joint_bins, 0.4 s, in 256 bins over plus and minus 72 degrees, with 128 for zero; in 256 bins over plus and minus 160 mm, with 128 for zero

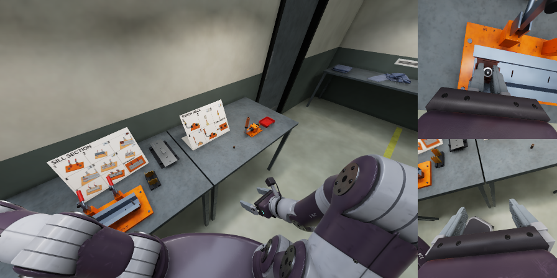R joints 35 -15 40 146 98 41 14, 293 -174 1111, 55 41 -73, 59 -81 0, 94. L joints 84 39 33 92 99 17 40, 172 618 939, 33 27 -91, 64 -76 0, 19. Torso joints 830. Base. Camera 22 5 1710, 73 2 -69, 3 -100 0

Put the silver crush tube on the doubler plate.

127 128 128 128 129 128 128 255 128 130 131 124 131 128 125 0 128 128 128 128
